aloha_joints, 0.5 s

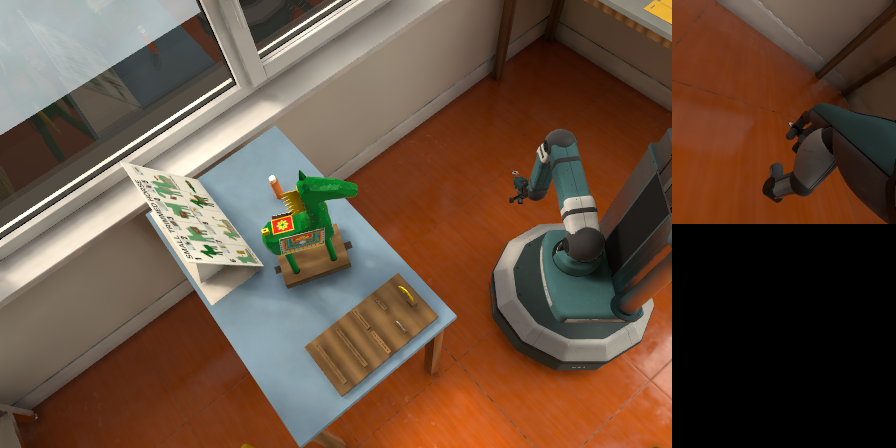R joints 85 73 108 -38 0, 118 -478 87, 0 0 -100, 9 -100 0, 28, tips 17 17 106, 16 76 108, 6 43 74. Torso joints 105. Base. Camera 593 701 2108, 14 -46 -88, -99 -3 -14
[1.482, 1.279, 1.878, -0.660, 0.003, 0.29, 0.017, 0.017, 0.106, 0.016, 0.076, 0.108, 0.006, 0.043, 0.074, 0.105, 0.000, 0.000, 0.000]

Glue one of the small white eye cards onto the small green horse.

[1.485, 1.279, 1.876, -0.658, 0.001, 0.28, 0.017, 0.017, 0.106, 0.016, 0.076, 0.107, 0.006, 0.044, 0.074, 0.105, 0.115, -0.012, -0.214]
